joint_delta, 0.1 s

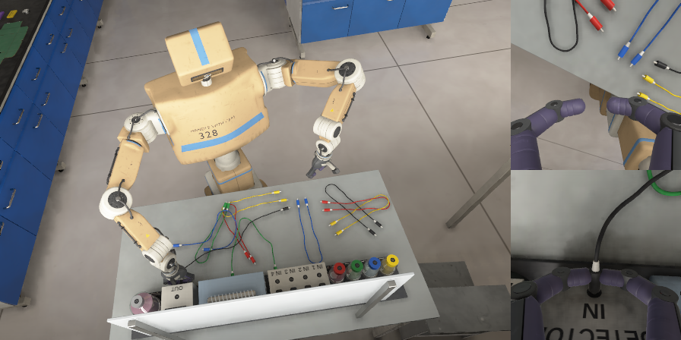R joints 87 38 -124 70 -52 5 54, 454 -397 40, 8 -3 -100, 31 95 0, 6, tips 0 -12 129, 0 10 129. L joints 113 39 -127 111 -65 16 -98, 336 294 172, -13 -3 -99, 24 -97 0, 21, tips 0 19 130, 0 -19 131. Torso joints 568. Base. Camera 929 -174 1312, -53 18 -83, 44 89 -9

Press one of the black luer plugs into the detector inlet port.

R496484497458504520485494t500517490i500472476 L499498500495500502498501t500500500i500500500 B500500500
